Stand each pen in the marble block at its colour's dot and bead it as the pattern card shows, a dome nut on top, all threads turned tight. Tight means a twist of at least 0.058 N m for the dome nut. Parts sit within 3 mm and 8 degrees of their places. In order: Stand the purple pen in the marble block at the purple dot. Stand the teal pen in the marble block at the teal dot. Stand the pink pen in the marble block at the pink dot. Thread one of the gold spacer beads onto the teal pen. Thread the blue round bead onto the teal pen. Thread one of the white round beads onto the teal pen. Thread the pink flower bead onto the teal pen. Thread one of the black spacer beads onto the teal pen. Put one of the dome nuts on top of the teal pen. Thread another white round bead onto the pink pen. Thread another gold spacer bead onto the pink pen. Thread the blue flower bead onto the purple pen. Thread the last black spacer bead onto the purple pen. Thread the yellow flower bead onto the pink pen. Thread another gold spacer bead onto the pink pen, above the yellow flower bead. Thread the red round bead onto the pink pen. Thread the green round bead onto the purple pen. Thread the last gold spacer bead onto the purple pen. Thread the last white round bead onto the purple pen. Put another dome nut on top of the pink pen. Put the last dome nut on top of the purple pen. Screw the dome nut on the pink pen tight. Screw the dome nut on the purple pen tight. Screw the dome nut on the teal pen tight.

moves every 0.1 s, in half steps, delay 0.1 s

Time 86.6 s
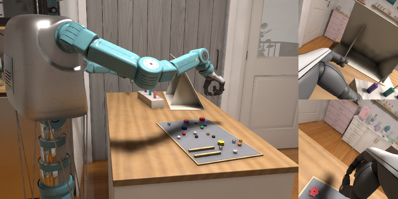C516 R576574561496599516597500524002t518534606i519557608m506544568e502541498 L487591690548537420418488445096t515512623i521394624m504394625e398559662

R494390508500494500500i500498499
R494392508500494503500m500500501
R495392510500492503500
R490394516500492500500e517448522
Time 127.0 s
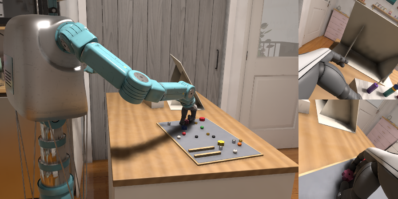C516 R547614560487598512565500576016t517525607i517568608m507543574e490553484 L487591690548537420418488445096t515512623i521394624m504394625e397559662

Rt500502500i500495500
Rt500501500i500498500
Rt500499499i500499499
Rt500501498i500498498m500500497
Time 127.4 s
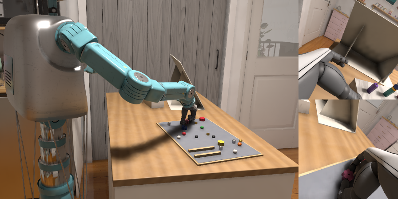C516 R547614560487598512565500576013t517526607i517565608m507543574e490553484 L487591690548537420418488445096t515512623i521394624m504394625e397559662

hold
Rt501504499i501496499m500500497
Rm500500497
Rm500500497
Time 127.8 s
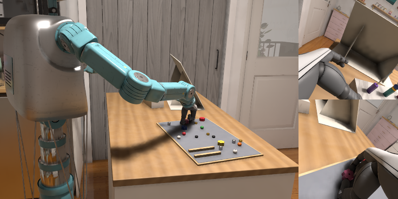C516 R547614560487598512565500576012t517527606i518564607m507544570e490553484 L487591690548537420418488445096t515512623i521394624m504394625e397559662

Rm500500497
R500498500m500500497
R500490500m500500497e506488498
R500478500
